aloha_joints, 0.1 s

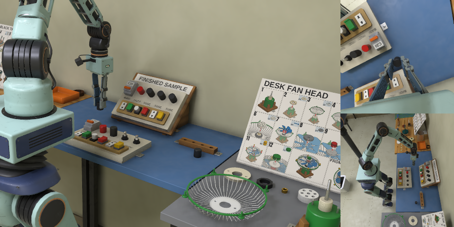R joints -35 41 -22 104 22 39 12, 497 148 98, 0 0 -100, 20 98 0, 24. Torso joints 401. Base. Camera -805 -987 704, 79 50 -35, 54 -84 5
[-0.603, 0.708, -0.380, 1.822, 0.384, 0.684, 0.205, 0.18, 0.401, 0.000, 0.000, 0.000]

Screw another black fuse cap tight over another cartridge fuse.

[-0.523, 0.674, -0.303, 1.861, 0.304, 0.650, -0.057, 0.00, 0.401, 0.000, 0.000, 0.000]
